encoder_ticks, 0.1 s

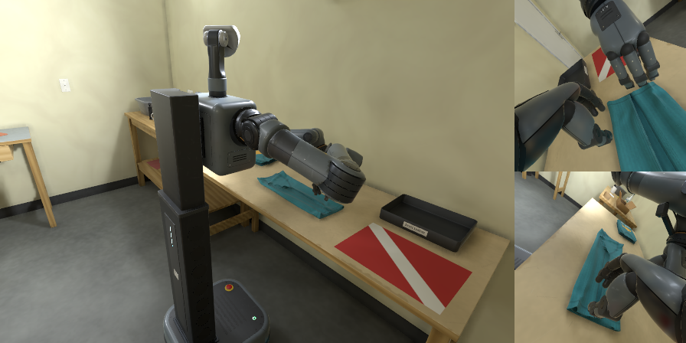R joints 6 77 -22 128 95 -57 -45, 419 -220 906, 0 1 -100, 17 99 1, 39, tips 17 19 124, 26 75 125, 6 75 125, -15 75 121. L joints 54 17 -57 85 64 -62 -15, 539 -149 912, 0 0 -100, -15 99 0, 39, tips 17 -19 124, 26 -75 125, 6 -75 125, -15 -76 121. Torso joints 692. Base. Camera -430 -855 1448, 56 73 -40, 80 -61 2
2118,2920,1795,3504,3133,1401,1536,39,17,19,124,26,75,125,6,75,125,-15,75,121,2666,2236,1403,3019,2774,1340,1872,39,17,-19,124,26,-75,125,6,-75,125,-15,-76,121,692,0,0,2048

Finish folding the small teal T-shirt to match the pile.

2144,2889,1761,3480,3132,1372,1483,40,17,19,124,26,75,125,6,75,125,-16,75,121,2706,2155,1388,2895,2824,1360,1763,40,17,-19,124,26,-75,125,6,-75,125,-16,-76,121,692,0,0,2048
